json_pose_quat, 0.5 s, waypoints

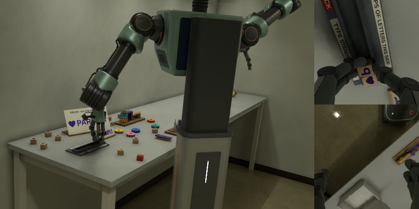R 447 -462 1158, 0 0 -100, 0 100 0, 126, tips 0 -75 146, 12 74 147, -12 74 147. L 298 356 799, 3 2 -100, 93 37 4, 15, tips 0 17 145, 12 -9 144, -12 -20 147. Base. Camera -1263 602 1346, 92 -32 -22, -31 -95 8
{"right": {"position": [0.447, -0.462, 1.158], "rotation": [0.000, 0.000, -1.000, 0.000], "gripper": 0.126, "thumb": [0.000, -0.075, 0.146], "index": [0.012, 0.074, 0.147], "middle": [-0.012, 0.074, 0.147]}, "left": {"position": [0.298, 0.356, 0.799], "rotation": [0.009, 0.560, 0.828, 0.017], "gripper": 0.015, "thumb": [0.000, 0.017, 0.145], "index": [0.012, -0.009, 0.144], "middle": [-0.012, -0.020, 0.147]}, "base": [0.000, 0.000, 0.000]}

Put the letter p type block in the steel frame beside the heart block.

{"right": {"rotation": [0.001, 0.000, -1.000, -0.001]}, "left": {"position": [0.302, 0.355, 0.798], "rotation": [-0.002, 0.560, 0.828, -0.023], "gripper": 0.000, "thumb": [0.000, 0.009, 0.142], "index": [0.012, -0.009, 0.143], "middle": [-0.012, -0.007, 0.143]}}
